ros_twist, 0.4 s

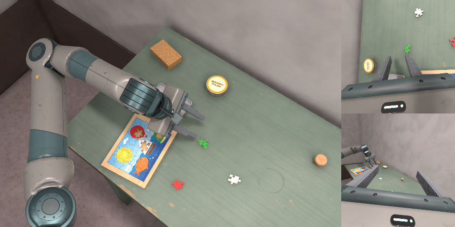R 659 -111 322, 6 100 -7, 100 -6 4, 128. L 451 466 56, 55 2 -83, -52 -77 -36, 46. Camera 354 32 995, 3 46 -89, 99 -12 -3

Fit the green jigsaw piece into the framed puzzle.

right_twist: {linear: {x: 0.000, y: -0.001, z: 0.000}, angular: {x: 0.00, y: 0.00, z: 0.00}}
right_gripper: {position: 0.128}
left_twist: {linear: {x: 0.000, y: -0.068, z: -0.011}, angular: {x: 0.26, y: 0.56, z: -0.10}}
left_gripper: {position: 0.046}
